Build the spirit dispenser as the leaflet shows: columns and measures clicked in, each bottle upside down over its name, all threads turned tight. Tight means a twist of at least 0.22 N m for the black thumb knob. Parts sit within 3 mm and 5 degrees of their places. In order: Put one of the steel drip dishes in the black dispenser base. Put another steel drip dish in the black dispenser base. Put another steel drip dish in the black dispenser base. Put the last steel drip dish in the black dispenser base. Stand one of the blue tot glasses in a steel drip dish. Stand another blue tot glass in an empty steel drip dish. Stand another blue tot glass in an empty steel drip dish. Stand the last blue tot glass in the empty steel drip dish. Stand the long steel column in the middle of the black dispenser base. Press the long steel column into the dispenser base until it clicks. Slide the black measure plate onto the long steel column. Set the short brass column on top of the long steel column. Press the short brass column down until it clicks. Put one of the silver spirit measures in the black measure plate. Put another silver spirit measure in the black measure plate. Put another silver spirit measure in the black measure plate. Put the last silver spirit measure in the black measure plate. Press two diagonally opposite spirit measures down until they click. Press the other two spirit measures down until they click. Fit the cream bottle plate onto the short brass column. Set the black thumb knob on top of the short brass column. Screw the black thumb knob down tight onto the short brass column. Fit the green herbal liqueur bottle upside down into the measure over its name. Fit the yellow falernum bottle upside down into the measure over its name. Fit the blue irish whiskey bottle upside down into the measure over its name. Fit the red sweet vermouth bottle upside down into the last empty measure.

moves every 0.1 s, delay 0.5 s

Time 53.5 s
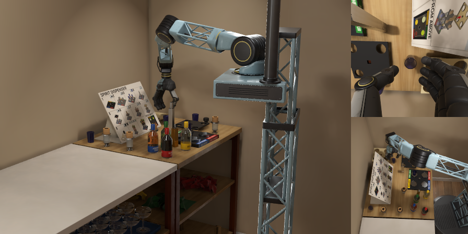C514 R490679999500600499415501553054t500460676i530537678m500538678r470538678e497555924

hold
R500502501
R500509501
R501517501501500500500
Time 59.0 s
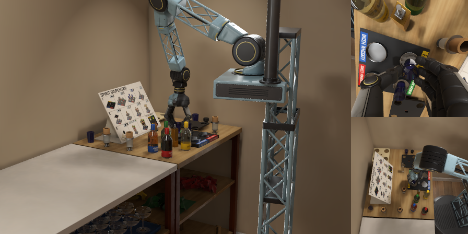C514 R508684942495600501405495531034t500472675i530523677m500529678r470523677e490513891

R500509500
R501504500
hold
hold
hold
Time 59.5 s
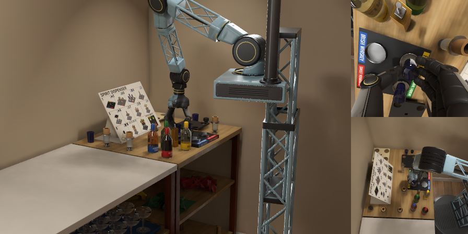C514 R507687942497600500405497530034t500472675i530523677m500529678r470523677e488517891

Rt500504499i500499500m500493498
Rt500501500i500499500m500497500
Rt500499500i500501500m500501500
Rr500501500
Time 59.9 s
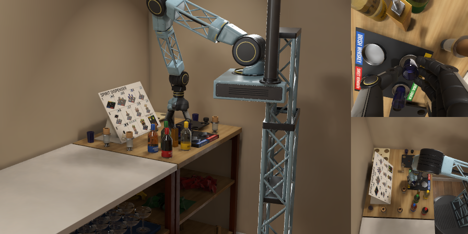C514 R507690942498600500405498531034t500472675i530523677m500529678r470523677e487519892

Rt500499500i500502500m500501500r500502500
Rt500499500i500502500m500501500
Rt500497500i500504500m500503500r500504500
Rt500493500i500509500m500506499r500509500
Rt500492500i500511501m500506499r500511501
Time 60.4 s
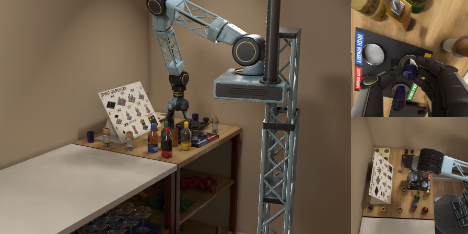C514 R507689942498600500405498531036t500471676i530523677m500531679r470523677e487519892

hold
Rt500496500m500501500
hold
R500498500i500501500m500499500r500501500
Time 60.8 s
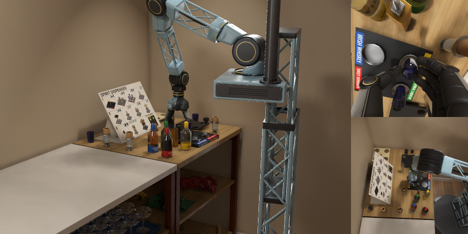C514 R507689942498600500405498531040t500469676i530526677m500533679r470526677e487519892

R500487500i500501500
R500473501
R502457507502503498500
R505448516503506497500
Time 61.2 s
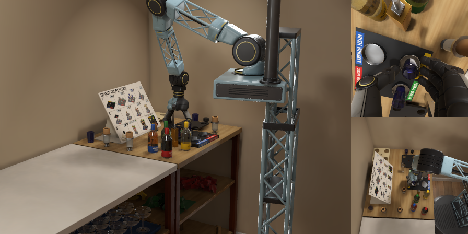C514 R507689942498600500405498531052t500462676i530535678m500537678r470536678e487519892

R507449529503508496500
R512457543503508496500
R515472555503508496500e499505506
R517485561503508496500e499516521
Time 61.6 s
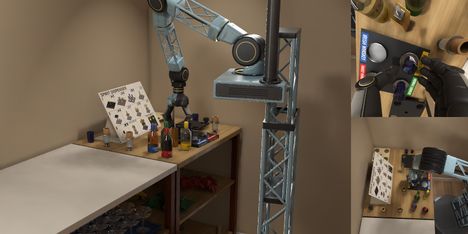C514 R507682942497600500405498531052t500462676i530536678m500537678r470536678e488514889

R519494564503507497500
R518498565504507497500
R518500564504506498500
R517501564504506498500e504529535
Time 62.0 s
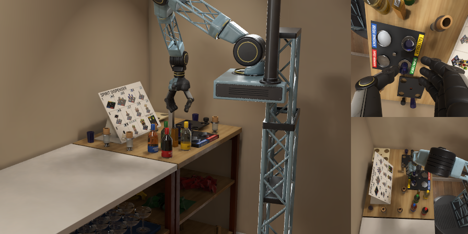C514 R511662956502600505409500541052t500462676i530536678m500537678r470536678e490505880

R518500564504506498500e507529536
R518501564504506498500e508530535
R518503564505506498500e510532536
R518506563505506498500e513535538
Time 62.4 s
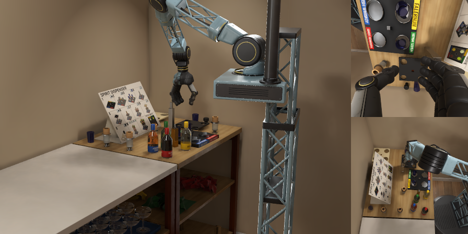C514 R520660985508599508414502552052t500462676i530536678m500537678r470536678e490517894

R517517559505507498500e513541536
R515528554506508498500e513547534
R510540540506507498500
R506544526505506499500
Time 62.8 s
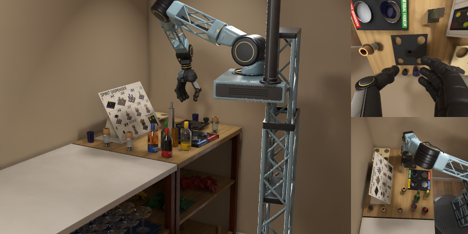C514 R526660999512599511419503558052t500462676i530536678m500537678r470536678e492527906

R503537512504504499500
R501526504504503500500
R500513500
R500505499
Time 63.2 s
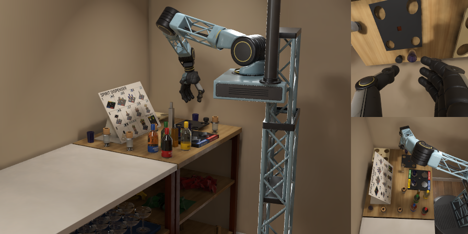C514 R533668999517597516426502567052t500462676i530536678m500537678r470536678e497544921

hold
hold
hold
R500509498t500499500i500501500m500501500r500501500
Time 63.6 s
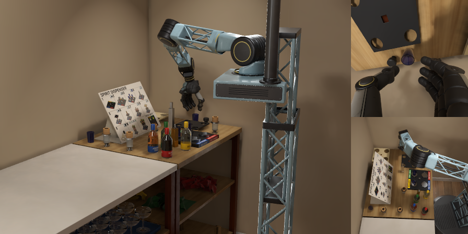C514 R535682999519596519430500572052t500462676i530536678m500537678r470536678e499560926

R501518497499500500500
R502524496
R501522498t500499500i500501500r500501500e503512504
R501518498e503508503
R500512500
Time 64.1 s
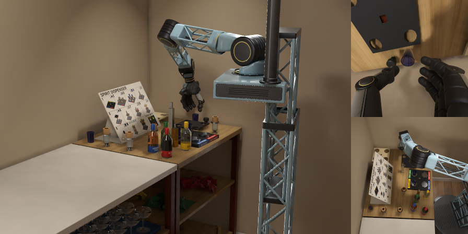C514 R535682999519596520430499571052t500462676i530536678m500537678r470536678e499560926

R499506500
hold
hold
hold
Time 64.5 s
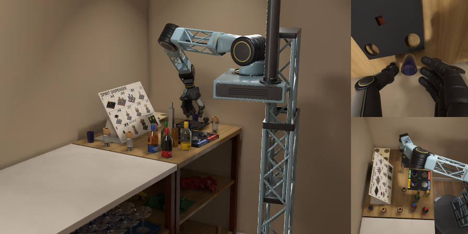C514 R535692999519596519430500572053t500461676i530537678m500538678r470537678e499565927

Rt500502500i500498500m500498500r500498500
Rt500505500i500495500m500495500r500495500
Rt500508500i500491500m500491500r500491500
Rt500511500i500489500m500489500r500489500
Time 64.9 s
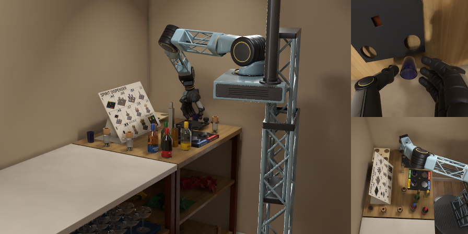C514 R535694999519596519430500572053t500461676i530537678m500538678r470537678e500567928

Rt500508500i500493500m500493500r500493500
Rt500504500i500498500m500499500r500499500
Rt500505498i500499499m500497499r500499499
Rt500506498i500498499m500496499r500498499
R500498499
R501486495500499500500t500506498i500497499m500493498r500497499
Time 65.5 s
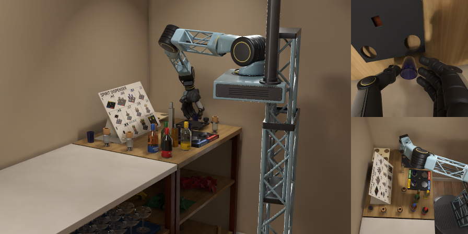C514 R535694999519596519430500572037t500468676i530528678m500529678r470528678e500567928

R502472489500497500500t500506499i500498500r500498500
R503464471501496500500
R506466451501496501500i500499500r500499500e485443472
R507476438500496501500i500499500m500491498r500499500e486444469
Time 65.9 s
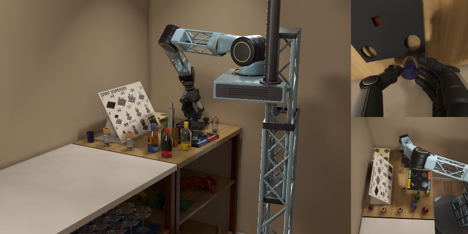C514 R535694999519596519430500572035t500471675i530526677m500529678r470526677e500567928

R508486433499496500500r500498500e491449471
R509496432499496499500
R508498431500497500500
R509499430500497500500
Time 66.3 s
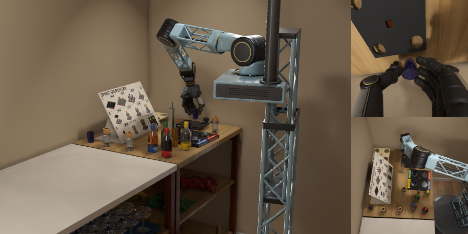C514 R536683999518596521427499568034t500472675i530524677m500530678r470524677e495550920

R509498432499497500500e514456489
R508499441499497500500e517462494
R506500450499498500500e510475493
R505502456499498500500e495492485
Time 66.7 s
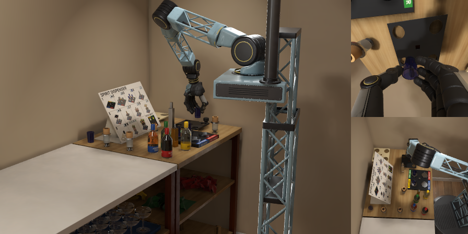C514 R539678999515596522423498564034t500472676i530523677m500530678r470522677e494529910

R504502460499498500500e481504476
R506506458500498500500
R506509456500497500500
R504512465500497500500
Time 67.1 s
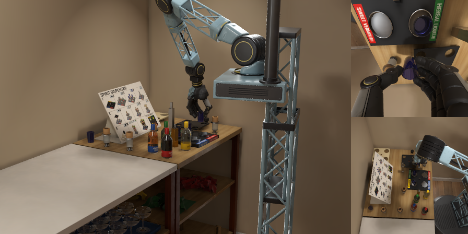C514 R542678975514596524420497560034t500472676i530523677m500530678r470522677e499513906

R503512480500497500500
R502510492
hold
hold
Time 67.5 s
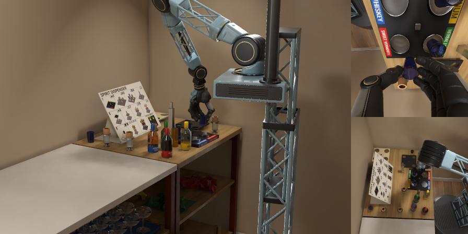C514 R544679957513596524418496558034t500472676i530523677m500530678r470522677e488519893

hold
hold
R500506499
R500512499499500499500e494514500
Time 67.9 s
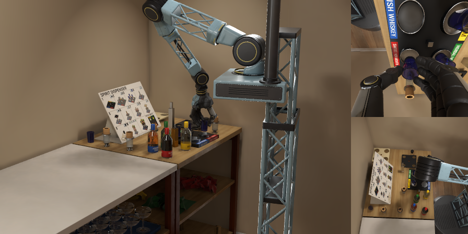C514 R545683949512596525416496555034t500472676i530523677m500530678r470522677e482526888

R500513499e494516500
R499510500e496512500
R500506499e497508500
R500504499e498506500
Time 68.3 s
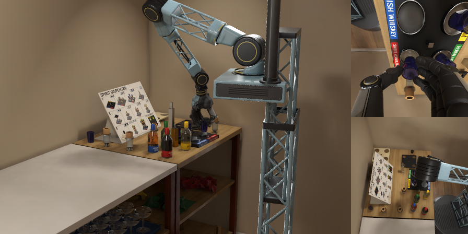C514 R545684949512596525416496555034t500472676i530523677m500530678r470522677e482526888

R500502500e499503500
Re500501500
hold
hold
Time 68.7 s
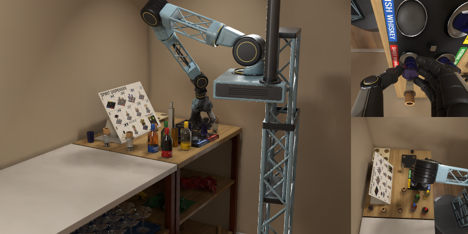C514 R545688949513596524416498555034t500472676i530523677m500530678r470522677e480531888

Rt500505499i500499500m500493498
Rt500502500m500498500
Rt500499500i500501500m500501500
Rr500501500
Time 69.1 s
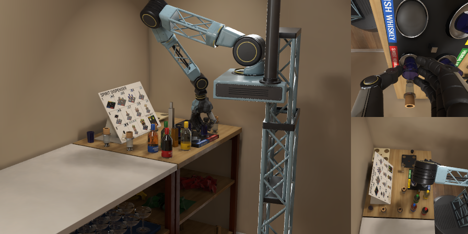C514 R545690949513596524416498555034t500472676i530523677m500530678r470522677e480533888

Rt500499500i500502500m500501500r500502500
Rt500499500i500502500
Rt500497500i500504500m500503500r500504500
Rt500493499i500509500m500506499r500509500
Rt500490500i500512501m500508500r500513501
Rt500492500m500505500
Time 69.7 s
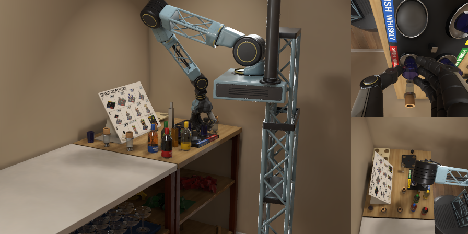C514 R545689949513596524416498555037t500471676i530523677m500531679r470522677e480533888

Rm500502500
Ri500503500m500499499r500503500
R500498500
R499488500
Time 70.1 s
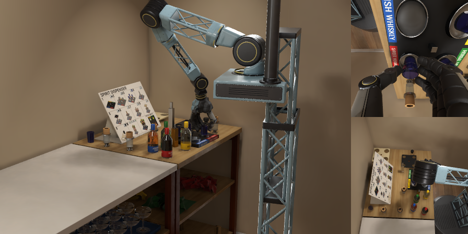C514 R545689949513596524416498555045t500467676i530529677m500535678r470528677e480532888

R496477499500499500500
R485466498500497500500e510459484
R473462497500495500500e505460468
R458466494500493499500e508458466
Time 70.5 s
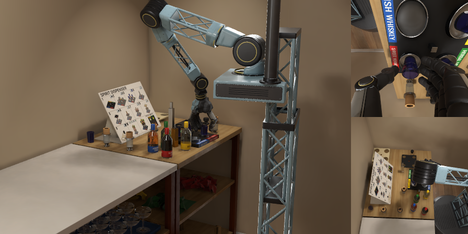C514 R545689949513596524416498555053t500461676i530537678m500537678r470537678e480532888

R449475492499493499500e514458474
R455483495500495500500e511470480
R468489497500496500500e505484485
R474492497500497500500e503490488
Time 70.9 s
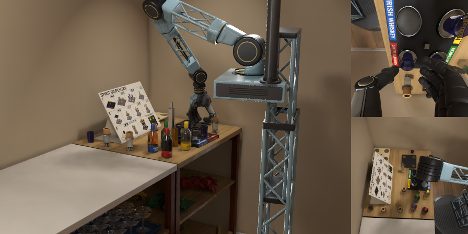C514 R541679948512596524415497552053t500461676i530538678m500537678r470537678e483522885

R473492497499497500500e502491487
R469490496499496500500
R463487495500496500500
R453485493500495500500
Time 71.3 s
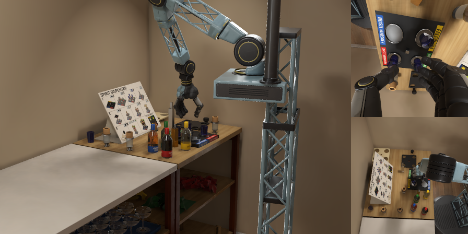C514 R523669946510596525411498545053t500461676i530538678m500537678r470537678e487506873

R446483493500494500500
R441481493500493500500
R439480492500492500500
R437480492500492500500e493510461
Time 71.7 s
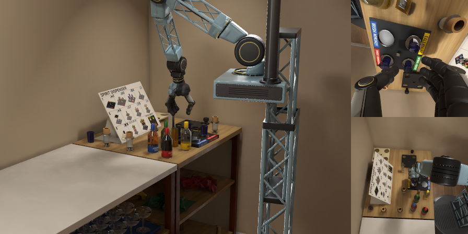C514 R510665945509597525408498540053t500461676i530538678m500537678r470537678e487503867

R437480492501493500500e495510467
R437481492501493500500
R437480492500492500500
R438480492500492500500
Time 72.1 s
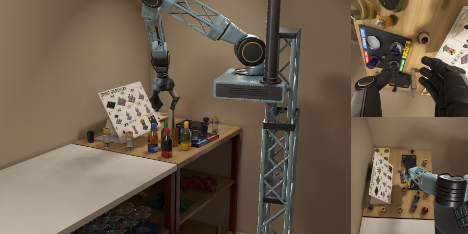C514 R488658942507597525405499532053t500461676i530538678m500537678r470537678e481507847

R438480492500493501500e496510487
R438481492500493501500e496509492
R437480492500492501500e496510496
R438481492500492500500e495512498
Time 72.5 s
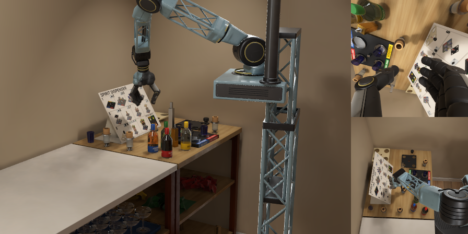C514 R461649938505596526402499522053t500461676i530538678m500537678r470537678e478512832

R438481492501492500500e494514501
R438480492501493501500
R438482492500493501500
R439491492500491501500
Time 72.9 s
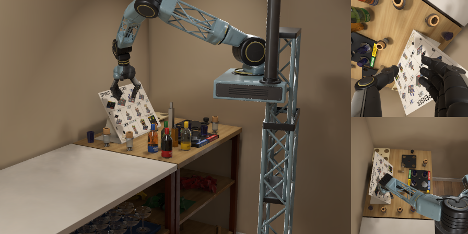C514 R432640935502596526400499510053t500461676i530538678m500537678r470537678e476518825

R444506493501490500500
R462528496501493501500e489528514
R482546498500497501500e491527511
R497556501
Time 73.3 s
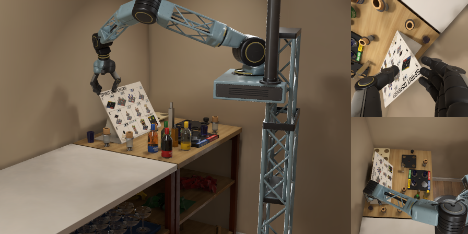C514 R409632932500596527400500500053t500461676i530538678m500537678r470537678e473523826

R501559501
R502559501
R501557501
R501555501e495531508
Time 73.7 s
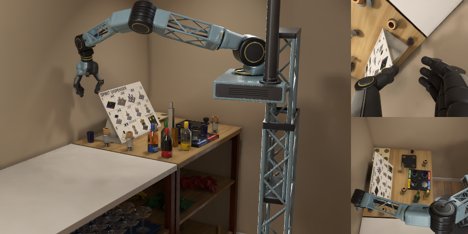C514 R389640929498596528401501490053t500461676i530538678m500537678r470537678e468538832

R501552500e496529509
R501541500
R501528500
R501513500
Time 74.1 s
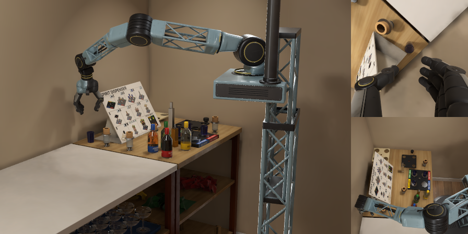C514 R389664929497596528401500490053t500461676i530538678m500537678r470537678e465552835

R500504500
hold
hold
hold
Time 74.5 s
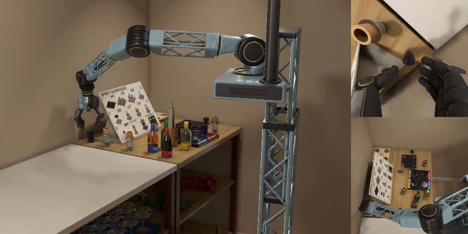C514 R389682929497596528401500490053t500461676i530538678m500537678r470537678e463563838

R501508502500502501500
R501516503499503501500
R501521503
R500520501500501500500
R501517500
R500511500
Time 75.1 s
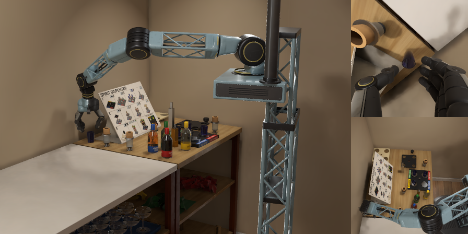C514 R389683929497596528401499490053t500461676i530538678m500537678r470537678e463565838

hold
R501502500
hold
hold
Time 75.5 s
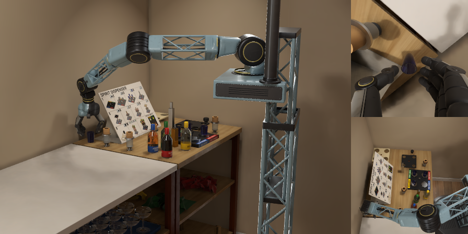C514 R389692930497596527400499493053t500461676i530538678m500537678r470537678e463571840

Rt500502500i500499500m500499500r500499500
Rt500505500i500495500m500495500r500495500
Rt500508500i500492500m500492500r500492500
Rt500511500i500489500m500490500r500489500
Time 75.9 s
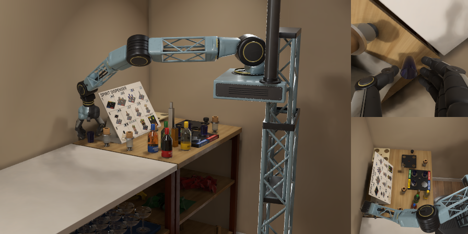C514 R389694930497596527400499493053t500461676i530538678m500537678r470537678e463572840

Rt500511500i500489500m500489500r500489500
Rt500503499i500499500m500499500r500499500
Rt500503498i500501499m500499499r500501499
R500500500t500505497i500501499m500498498r500501499
R500497500t500505499
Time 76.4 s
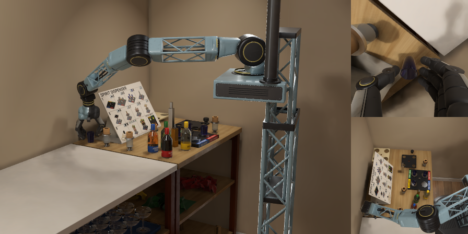C514 R389694930497596527400499493043t500465676i530532678m500532678r470532678e463572840

R500485500t500505499i500497500m500494499r500497500
R500470500i500498500r500498500
R500455500e501467494
R499445500500501500500i500499500m500493499r500499500e503460493
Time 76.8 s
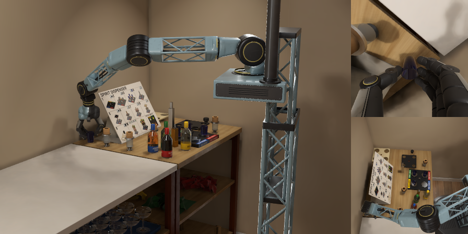C514 R389694930497596527400499493036t500470676i530527678m500530678r470527678e463572840

R499440500t500505499
R500438500500501500500m500492498
R500437500500501500500i500499500r500499500
R501435500e508462493
